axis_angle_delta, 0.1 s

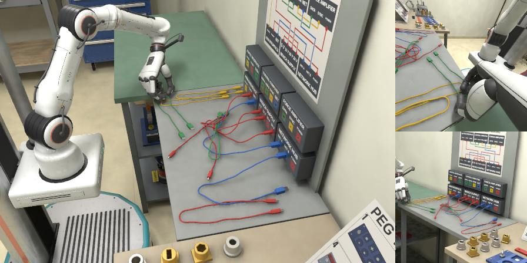R 468 259 8, 29 -26 -92, -68 -74 -1, 2, tips 24 49 154, 26 85 157, 9 62 105, -14 57 93, -30 55 84. Base. Camera 428 -953 775, 11 78 -62, 99 -16 -3

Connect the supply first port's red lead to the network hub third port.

position: 0.2 -0.6 2.4; rotation: -0.11 0.08 -0.99 0.5; thumb: 0.0 0.0 0.0; index: 0.0 0.0 -0.1; middle: 0.0 0.0 0.0; ring: 0.0 0.0 0.0; little: 0.0 0.0 0.0
base: 0.0 0.0 0.0
